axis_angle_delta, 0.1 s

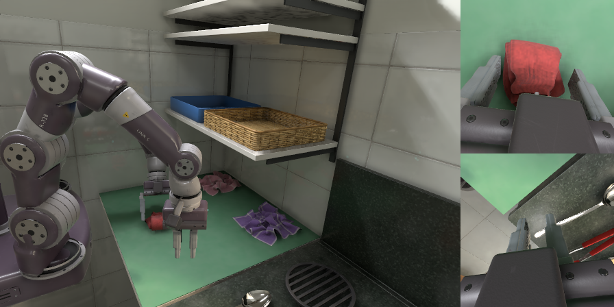R 322 -340 982, 0 -1 -100, 88 -48 0, 24. L 369 -6 877, -16 -50 -85, -96 28 1, 94. Base. Camera 100 -836 1415, 53 79 -33, 84 -54 6

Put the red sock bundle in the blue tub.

right position: 0.0 0.0 0.0
left position: -0.1 -0.4 -1.6; rotation: -0.52 -0.80 0.31 0.2
base: 0.0 0.0 0.0
